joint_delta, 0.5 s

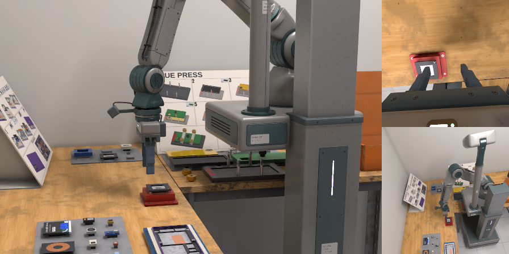R joints -96 44 8 116 -16 21 31, -35 435 77, 1 0 -100, 100 -8 1, 65. Torso joints 577. Base. Camera -1507 747 460, 94 -27 -18, -28 -96 0

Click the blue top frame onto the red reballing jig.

R677510525457476538358503 B500500500
